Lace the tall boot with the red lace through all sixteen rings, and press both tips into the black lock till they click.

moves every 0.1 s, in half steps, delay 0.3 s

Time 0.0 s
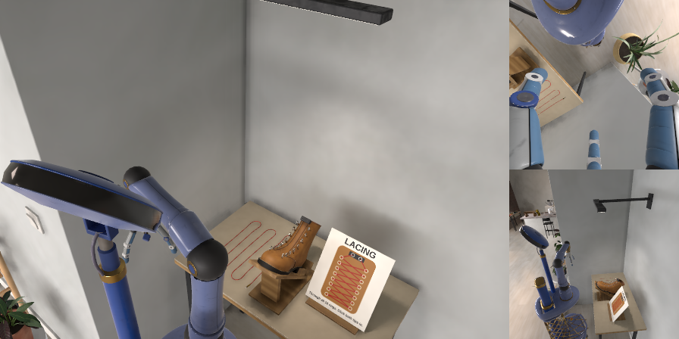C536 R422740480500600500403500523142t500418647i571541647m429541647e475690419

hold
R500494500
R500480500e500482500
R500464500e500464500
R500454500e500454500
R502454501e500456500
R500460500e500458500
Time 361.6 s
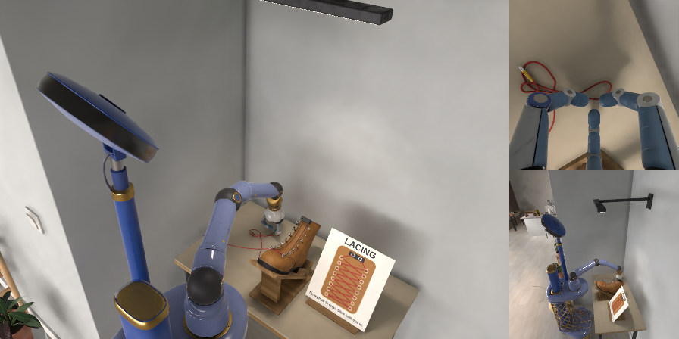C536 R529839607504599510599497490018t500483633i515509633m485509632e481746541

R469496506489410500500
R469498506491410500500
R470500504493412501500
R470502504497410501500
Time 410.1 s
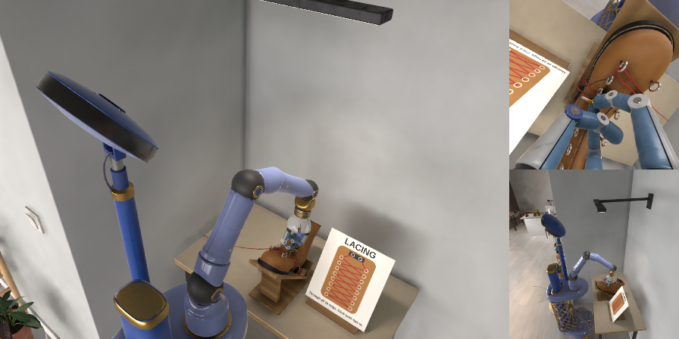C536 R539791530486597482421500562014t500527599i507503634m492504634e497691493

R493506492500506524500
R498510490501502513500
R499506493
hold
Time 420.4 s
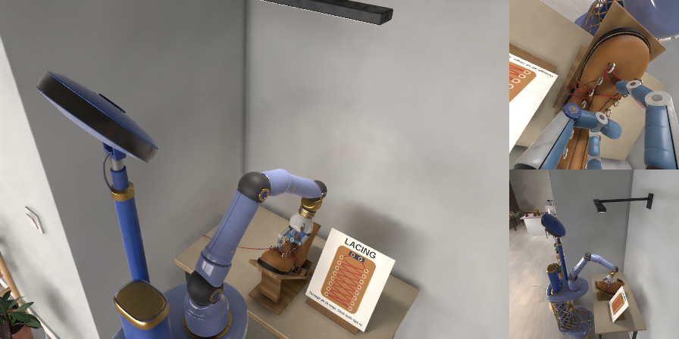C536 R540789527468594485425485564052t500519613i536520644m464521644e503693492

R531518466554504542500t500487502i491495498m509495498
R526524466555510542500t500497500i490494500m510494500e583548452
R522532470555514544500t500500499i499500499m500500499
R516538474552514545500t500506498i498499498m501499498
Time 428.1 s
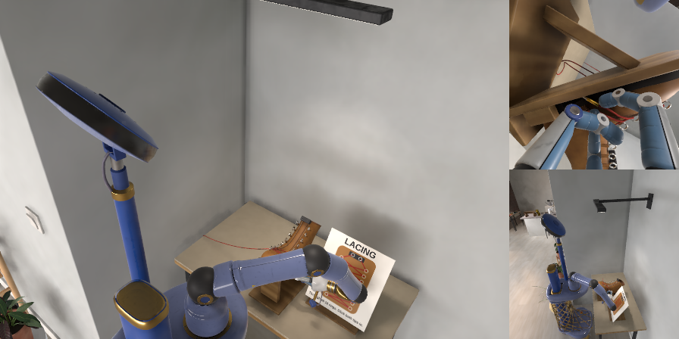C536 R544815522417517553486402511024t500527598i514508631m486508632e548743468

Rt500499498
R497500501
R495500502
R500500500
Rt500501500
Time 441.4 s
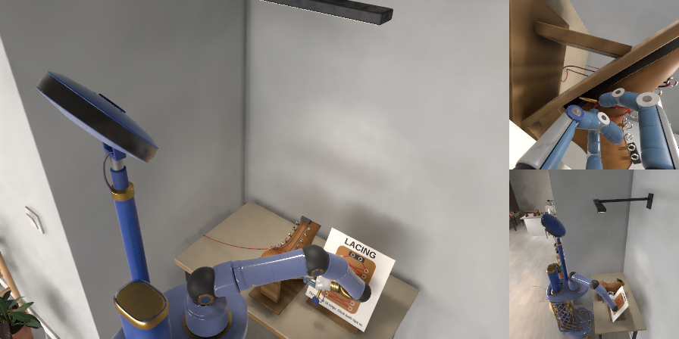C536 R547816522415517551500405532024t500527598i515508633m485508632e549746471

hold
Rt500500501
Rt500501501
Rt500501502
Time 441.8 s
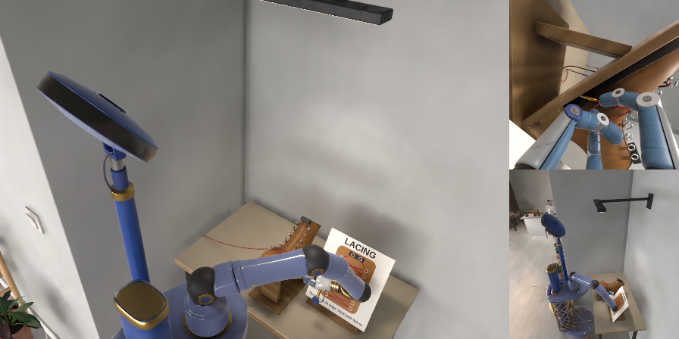C536 R547816522415517551500405532024t500527598i515508633m485508632e549746471

hold
Rt500499498
Rt500499499
Rt500499499
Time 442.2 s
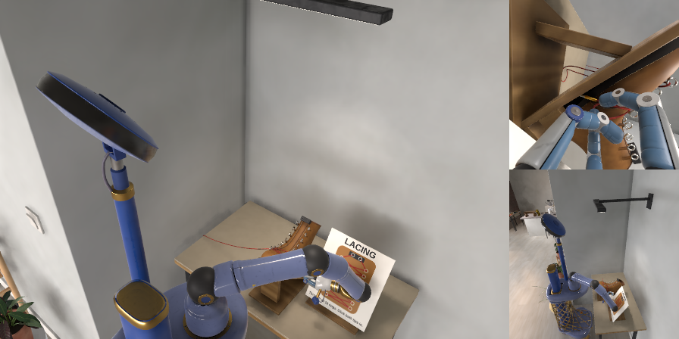C536 R547816522415517551500405532025t500528600i515508633m485508632e549746471

R499500502500498500500t500500499
R498504504499494502500t500500499
R497508507498490504500
R493510510499486506500t500500501
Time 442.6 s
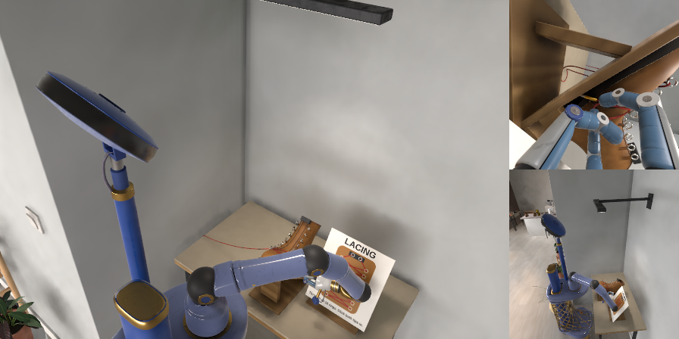C536 R547816522415517550500405532024t500527598i515508633m485508632e549746471

R491510511499486506500t500501502
R488506508t500501502
R489504506499498502500
R492500503t500499499
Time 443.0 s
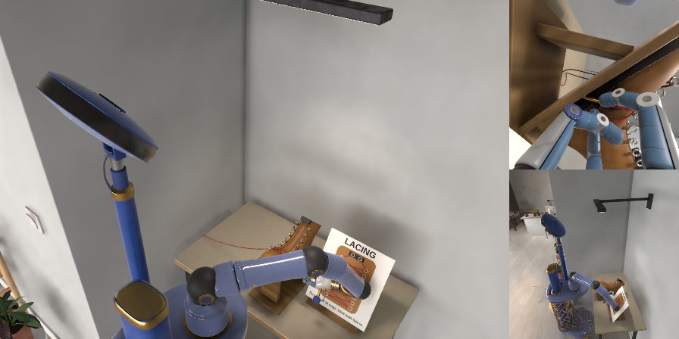C536 R546818523410514542500406533024t500527598i515508633m485508632e549752475

Rt500499499
hold
Rt500500499
hold
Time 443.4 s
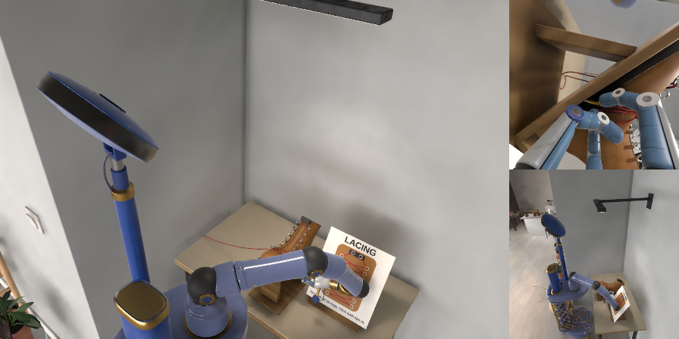C536 R545818524410514541501406533023t500527599i515508633m486507631e549752475

hold
R494500504t500500501
R492500503t500500502
R492500503
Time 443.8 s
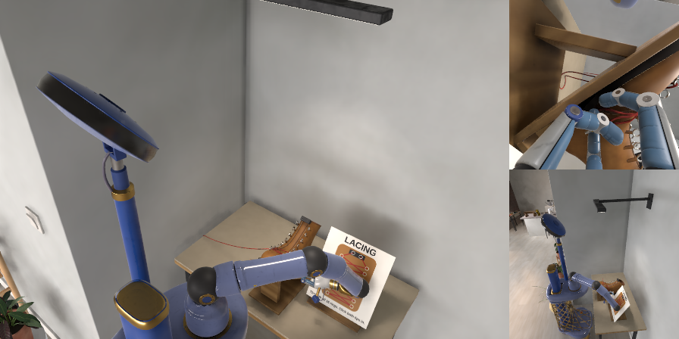C536 R545818524410514542501406533023t500527598i515508633m486507631e549752475

R491500505
R491500505t500500498
R500500500500500500500
R500498500
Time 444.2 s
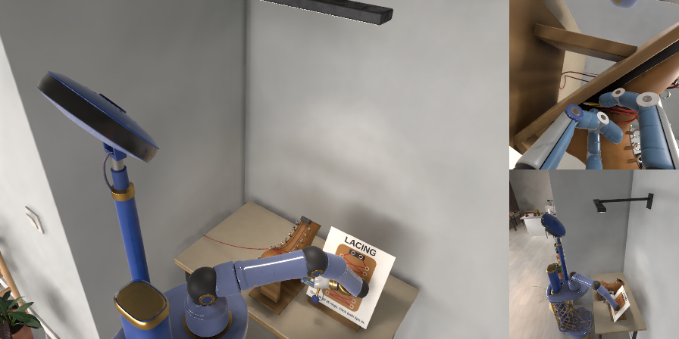C536 R545818524410514542501406533023t500527600i515508633m487507630e549752475

R497498501
hold
Rt500500501
hold
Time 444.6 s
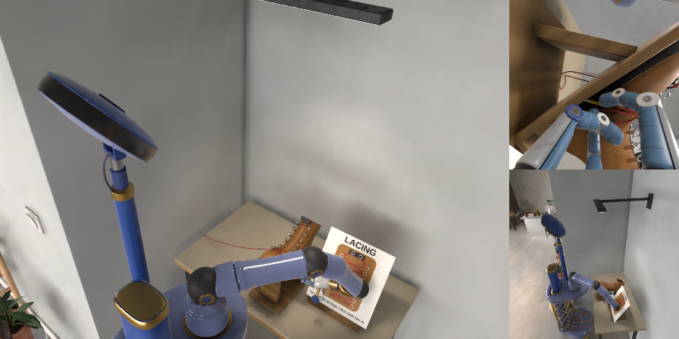C536 R545818524410514542501406533023t500527597i515508633m487507630e549752475

Rt500500502
R497498503500498500500
hold
R494500504t500500498
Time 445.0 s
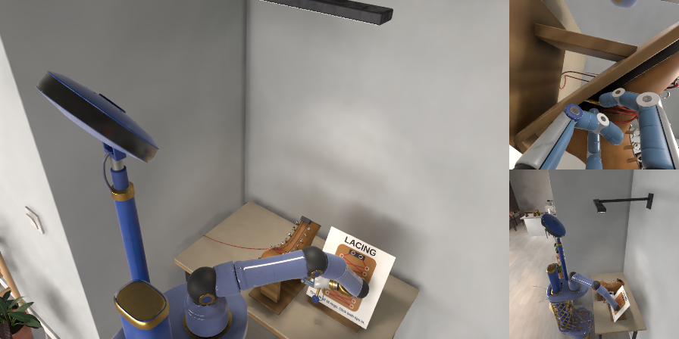C536 R545818524410514542501406533023t500527598i515508633m487507630e549752475

hold
R492500503
hold
R500500500
R499498502t500500501
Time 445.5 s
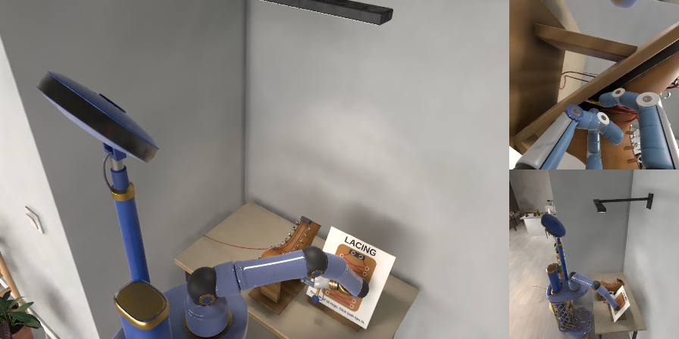C536 R545818524410514542501406533023t500527597i515508633m487507630e549752475

hold
Rt500500502
hold
hold
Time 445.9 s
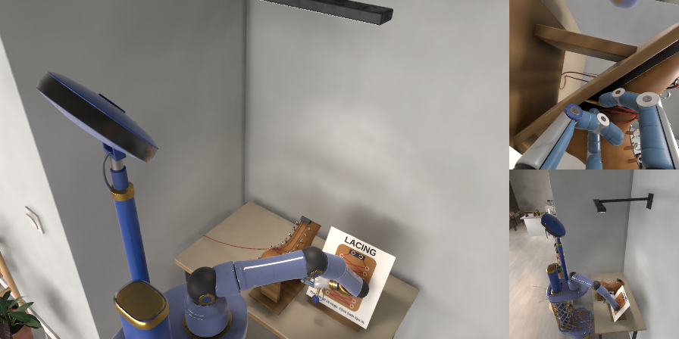C536 R545818524410514541501406533023t500527598i515508633m488507630e549752475

Rt500500498
R500496500t500499498
R503494497
R508492493497504497500
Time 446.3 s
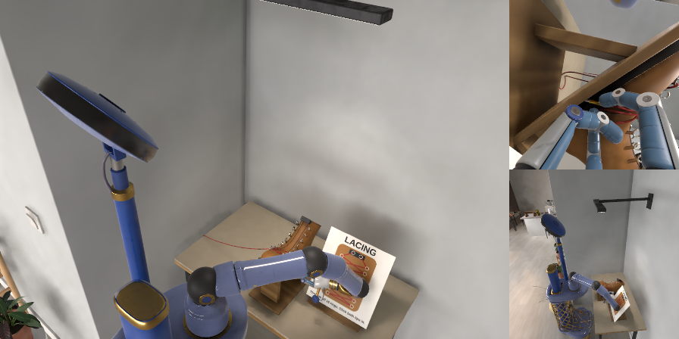C536 R545818524410514541501406533023t500527599i515508633m488507630e549752475

R509492491492510494500
R509492491490516493500t500501501
R510492492488518492500
R510494493490516493500t500501501
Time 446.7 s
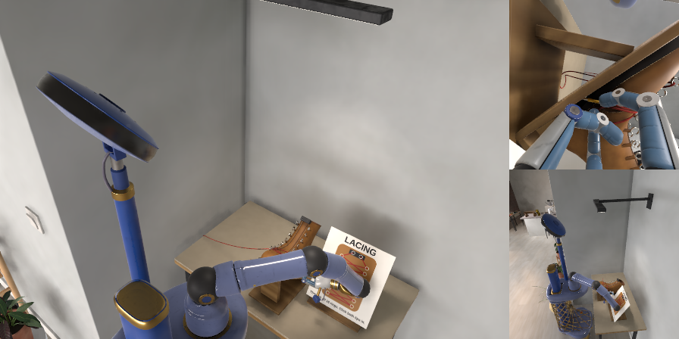C536 R546817523412516544500407536024t500526597i515508633m486508632e549749474

R504496495493510497500t500501502
R502498496496504498500
R503498499t500499498
Rt500499499
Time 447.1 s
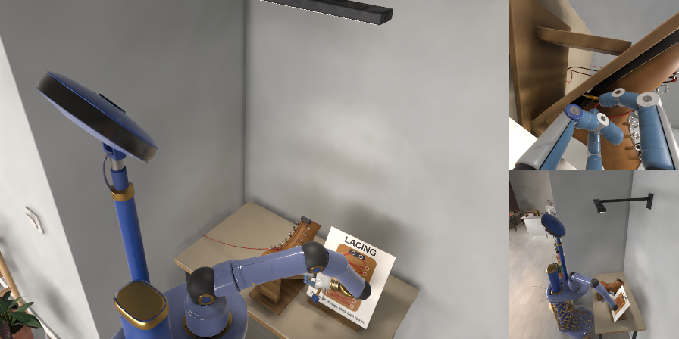C536 R548816522418523552501409542025t500528599i515508633m485508632e548742471

Rt500499499
Rt500500499
R497502501499502502500t500500499
R496506500498504505500t500501500
R491510500498506510500t500500501
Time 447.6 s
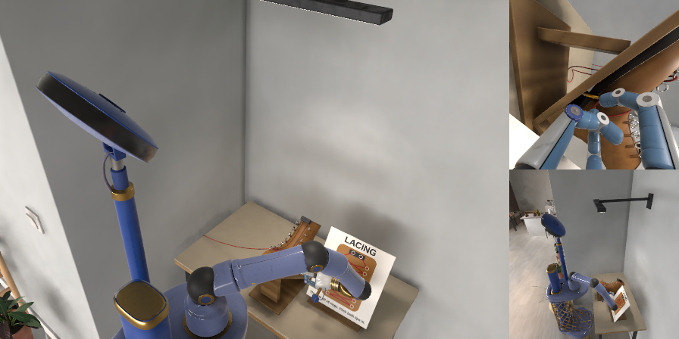C536 R548816522418524552501409542024t500527598i515508633m485508632e548741471

R488512501496508514500t500500502
R487510505497508512500t500500502
R488508508
R490504507t500500498
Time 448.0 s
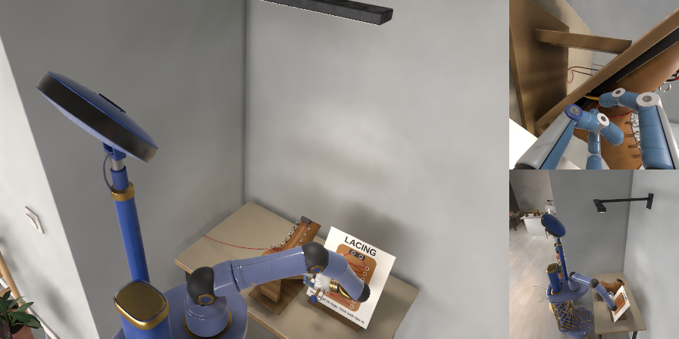C536 R546818522419519555509411544024t500527598i515508633m485508632e548744470

R494500504t500499498
hold
Rt500500499
hold
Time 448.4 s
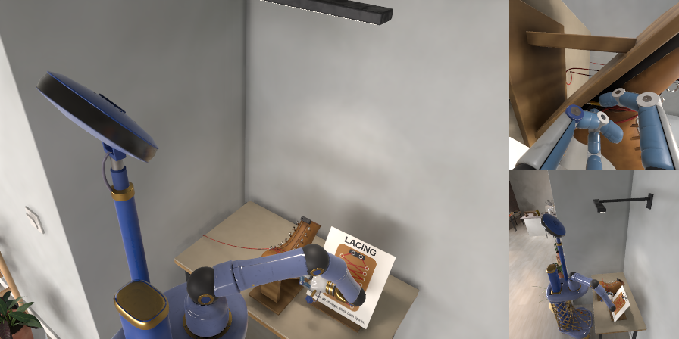C536 R544819523419518556512411544024t500527598i515508633m485508632e549744470

Rt500501500
R499500502t500500501
R497500501t500500502
R497500501t500500502
R497500501
R497500503t500500498
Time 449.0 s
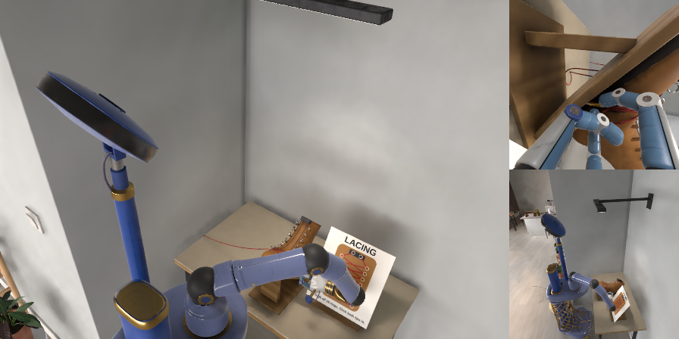C536 R544819524419518556511411544024t500527598i515508633m485508632e548744470

R497500503t500499498
R495500502
R494502504
R500500500
Rt500501500
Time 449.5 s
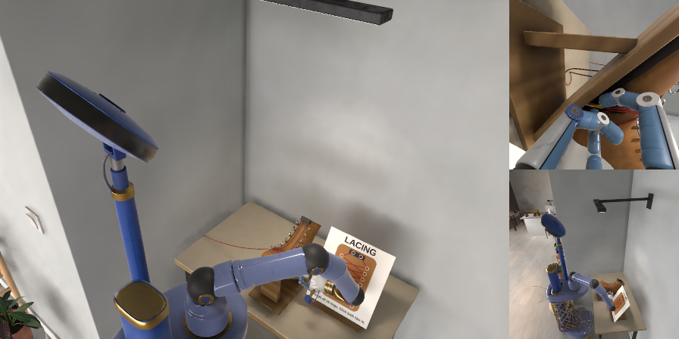C536 R544819524419518556512411544024t500526598i514508632m485508632e548744470

Rt500501501
hold
Rt500501502
hold
R499500502t500499498
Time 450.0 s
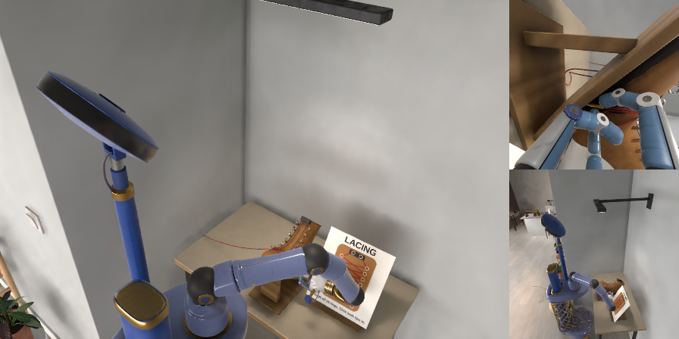C536 R544819524419518556512411544024t500527599i514508632m485508632e548744470

Rt500499499
R498500504t500499499
Rt500500499
Rt500500499
Rt500501500
Rt500500501
Rt500500502i496499501m503498501
Rt500500502
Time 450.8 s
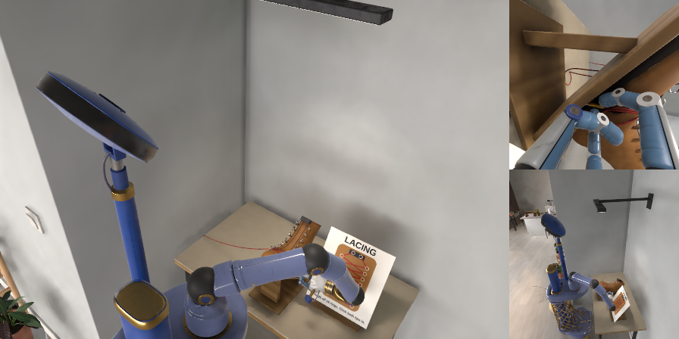C536 R544819524419517556512411544024t500527598i515508632m485508632e549744470

Rm504498501
Rt500500498i496498501m504498499
Rt500499499i496498501m505497499
Rt500499498m505497498
Ri496499500m505497498
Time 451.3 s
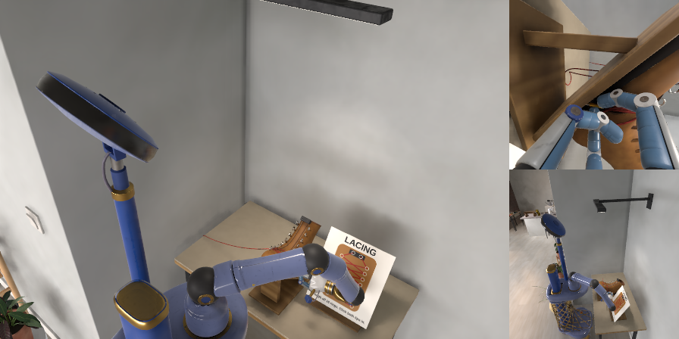C536 R544819524419517556512411544020t500527600i511506632m488507634e548744470

Ri495499499m506497497
Rt500501500i495499499
Rt500501501i496499499
Rt500501502i496500499
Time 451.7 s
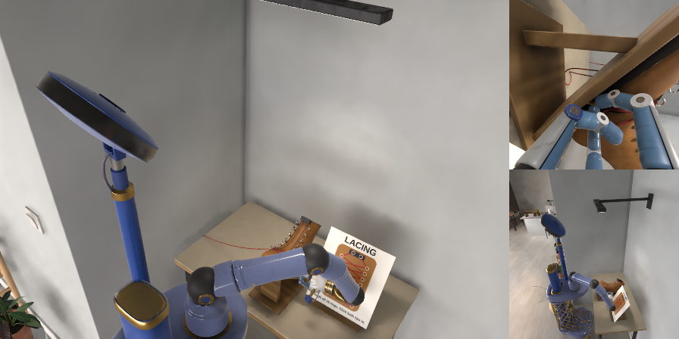C536 R544819524419518556512411544015t500526597i509505633m491505633e548744470

hold
hold
R502498501t500499498
R507494499t500499499i497500500
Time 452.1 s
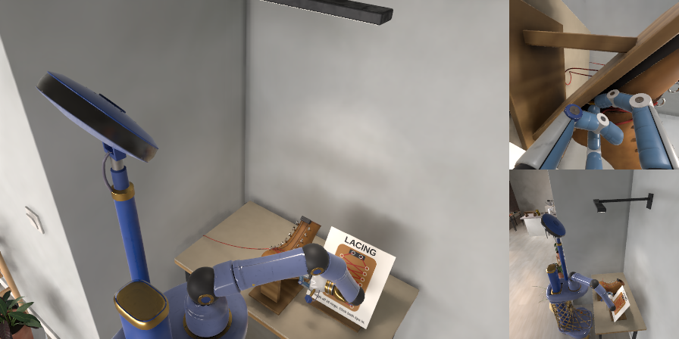C536 R544819524419518556512411544016t500527599i509504634m491505634e548744470

R511492496t500499499m505498497
R511492494t500500499i497501499m504498497
hold
R503498499t500501500
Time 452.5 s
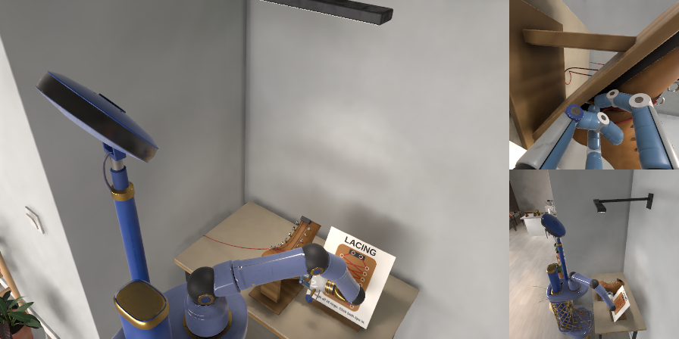C536 R545818524419518556511411544014t500527598i509504634m492504633e548744470

hold
Rt500501502i497500499m504500498
hold
hold
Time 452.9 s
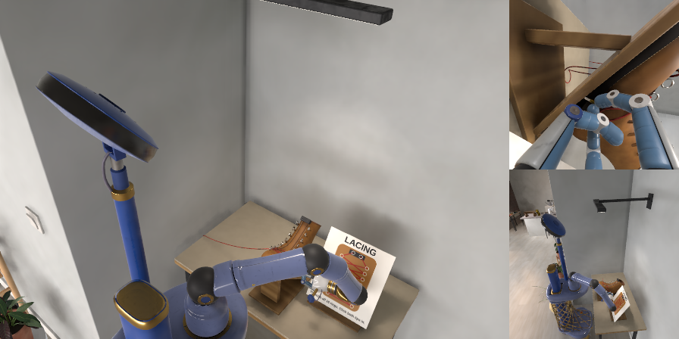C536 R546817523419518556511411544014t500527598i509505634m492503633e549744470

hold
R497486492
R496472485
R494468484505498498500
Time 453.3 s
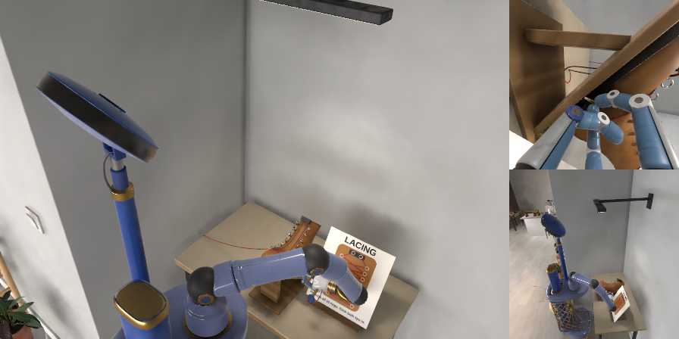C536 R546817523419518556511411544015t500528599i509505635m492503633e549744470

R492472488511494494500
R493478490520488485500
R491480491530486478500
R490480493533484475500
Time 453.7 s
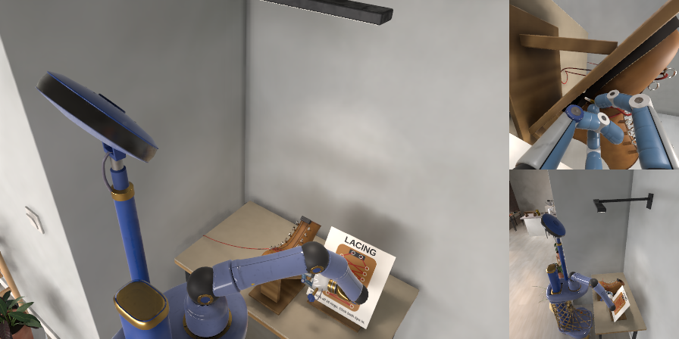C536 R545811520419517556509409541015t500528599i509505635m492503633e547738467

R491482496532484477500
R493488497523488482500
R495492498514492489500
R498496499506496496500
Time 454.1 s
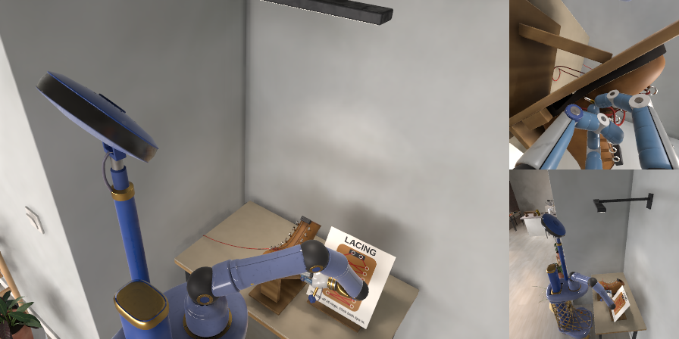C536 R543807519416520551489403520015t500528599i509505635m492503633e546735465

R500498500
hold
hold
hold
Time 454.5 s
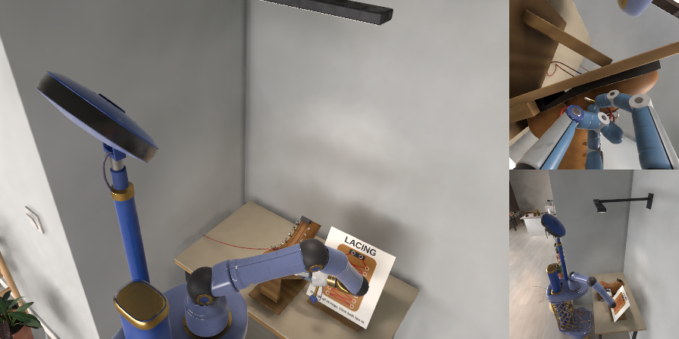C536 R543807518415520549484402513015t500528599i509505635m492503633e546734465

R499500502
R497500501
R497500503
R497500501
R497500501
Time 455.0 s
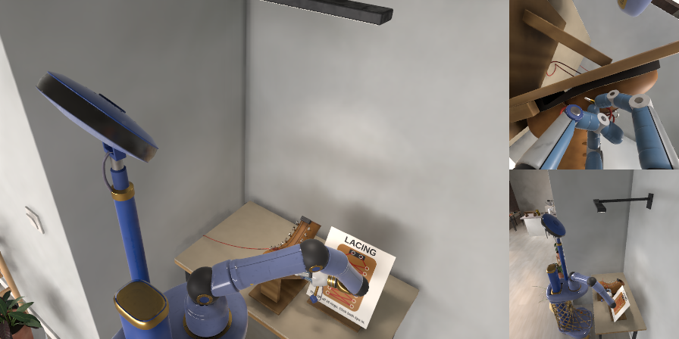C536 R542807518415520549484402513015t500528599i509505635m492503633e546734465

R497500501
R497500503
R497500503
R495500502
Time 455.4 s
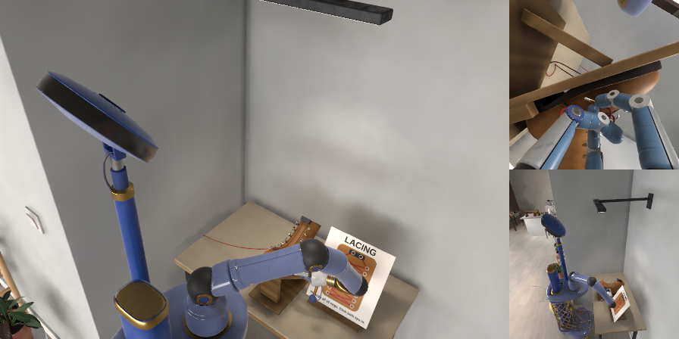C536 R542807519415520549484402513015t500528599i509505635m492503633e546734465

R495500502t500499500
R496500505i498500500
R496502505t500500501i499501501
hold
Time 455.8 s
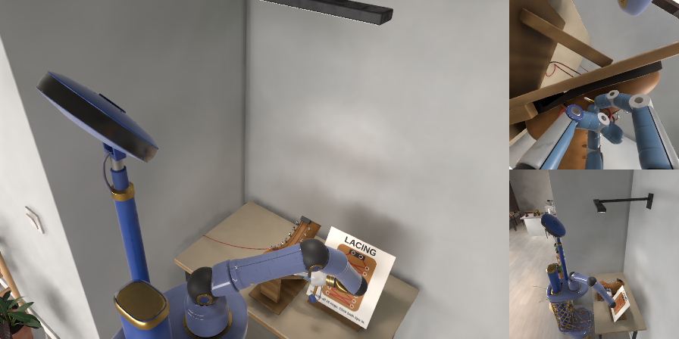C536 R541807519415520549484402513015t500528599i508504634m492503633e546733465

hold
R499500502t500499499
Ri500500501
hold
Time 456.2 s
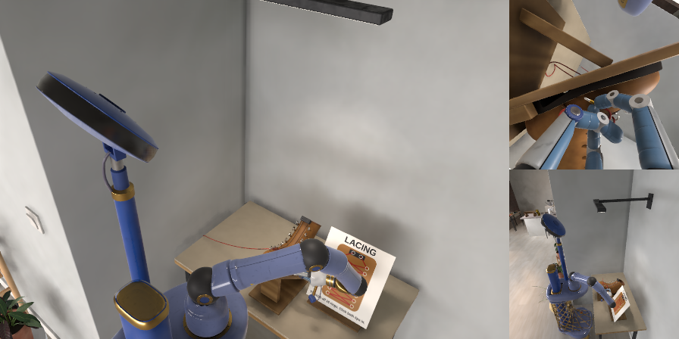C536 R541807519415520549484402513014t500528600i508505633m492503633e546733465

R497500501t500500499
Rt500500499i500501501
Ri496498500m504499500
Rt500500501i497498500m506498497
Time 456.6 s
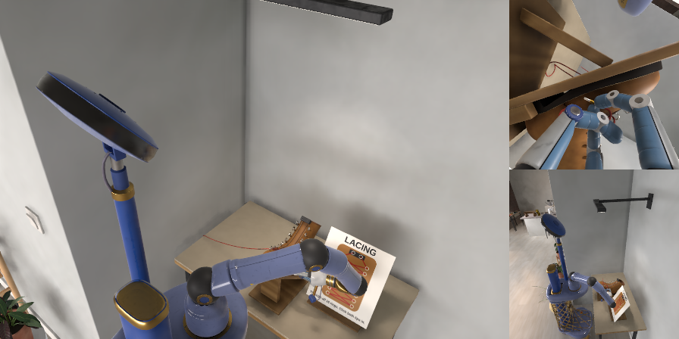C536 R541807519415520549484402513014t500527599i508504634m492503633e546733465

Rt500501501
Rt500501502i497499500
hold
Rt500499499
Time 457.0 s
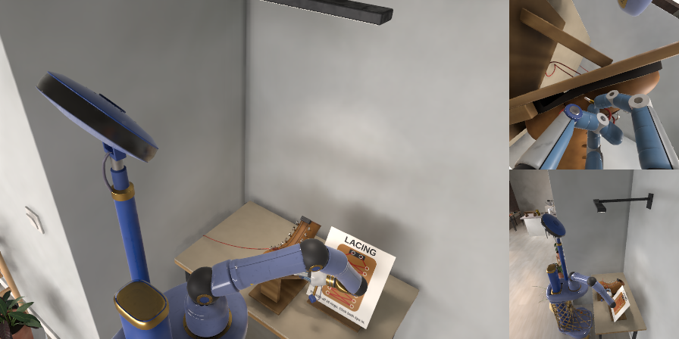C536 R541807519415520549484402513013t500527599i508504634m492503634e546733465

Rt500499499i498500500
hold
Rt500500498
Rt500500499
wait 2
R503500499
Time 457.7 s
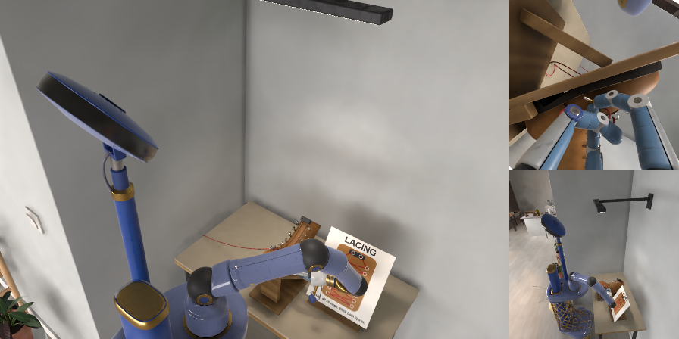C536 R541807519415520549484402513013t500527598i508503634m492502634e546733465

R508498497
R511496494t500501502
R510496492t500500499
hold
R503500499
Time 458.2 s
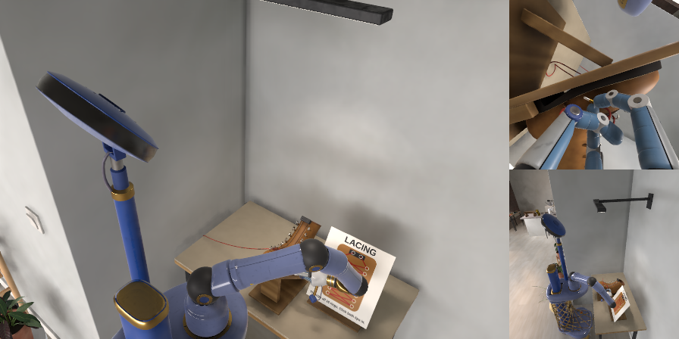C536 R542806518415520549484402513013t500527598i508503635m492502634e546734465

Ri498500500
hold
R500498500t500500501
R504492495495502491500
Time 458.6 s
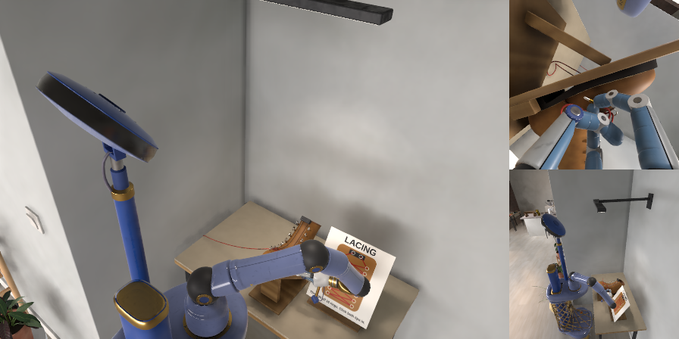C536 R544806517415520549484402513013t500527597i508503635m492502634e546734464

R509482491487502481500
R511472485479504469500
R514466484472504459500
R516460483468504455500
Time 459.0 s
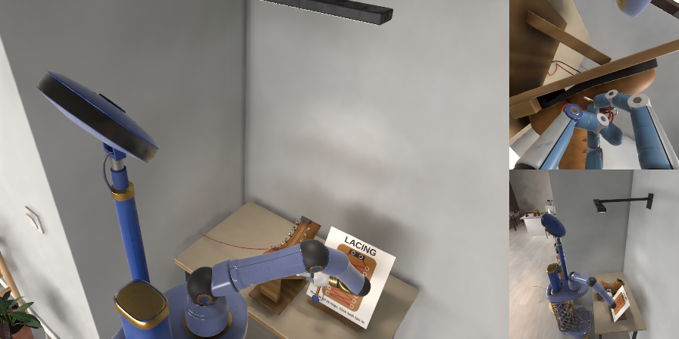C536 R545805517417528549478404518013t500527598i508503635m493502634e544729464

R516456483468504455500
R515448481469504453500
R513436480469504453500
R509428480469504451500
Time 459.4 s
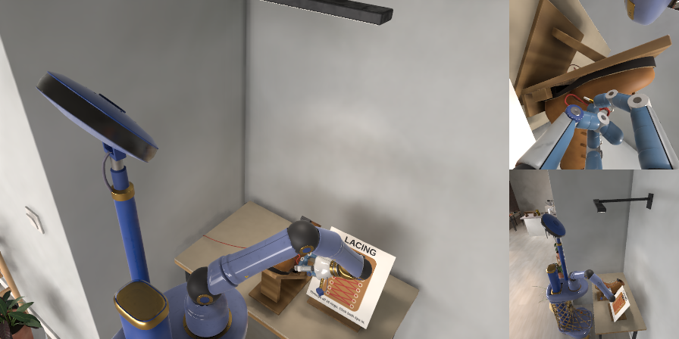C536 R548799513431558543455418536013t500527598i508503635m493502634e531708466

R508428482471504452500
R508426482472502455500
R510424483473502457500
R513412480481502465500
